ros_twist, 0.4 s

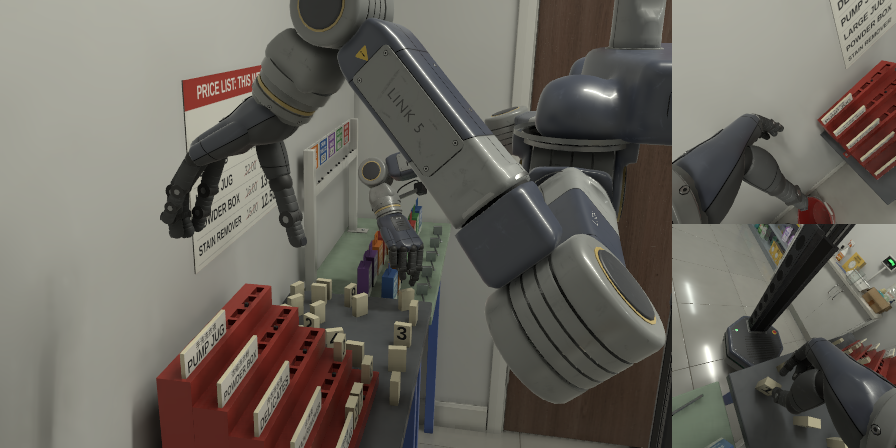R 421 -333 76, -1 0 -100, -76 65 1, 10, tips 15 29 124, 15 65 125, 6 44 75, -10 40 66, -21 39 60. L 373 417 412, 0 0 -100, -100 0 0, 96, tips 15 12 123, 21 -106 124, 4 -106 125, -13 -107 122, -28 -104 102. Base. Camera 44 961 610, 37 -88 -30, -92 -39 0

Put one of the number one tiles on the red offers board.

right_twist: {linear: {x: 0.001, y: 0.002, z: -0.060}, angular: {x: 0.00, y: 0.00, z: 0.00}}
right_gripper: {position: 0.006}
right_thumb: {thumb_x: 0.000, thumb_y: 0.009, thumb_z: 0.000}
right_index: {index_x: 0.000, index_y: -0.009, index_z: 0.000}
right_middle: {middle_x: 0.000, middle_y: 0.000, middle_z: 0.000}
right_ring: {ring_x: 0.000, ring_y: 0.000, ring_z: 0.000}
right_little: {little_x: 0.000, little_y: 0.000, little_z: 0.000}
left_twist: {linear: {x: 0.000, y: 0.000, z: 0.000}, angular: {x: 0.00, y: 0.00, z: 0.00}}
left_gripper: {position: 0.096}
left_thumb: {thumb_x: 0.000, thumb_y: 0.000, thumb_z: 0.000}
left_index: {index_x: 0.000, index_y: 0.000, index_z: 0.000}
left_middle: {middle_x: 0.000, middle_y: 0.000, middle_z: 0.000}
left_ring: {ring_x: 0.000, ring_y: 0.000, ring_z: 0.000}
left_little: {little_x: 0.000, little_y: 0.000, little_z: 0.000}
cmd_vel: {linear: {x: 0.000, y: 0.000}, angular: {z: 0.000}}
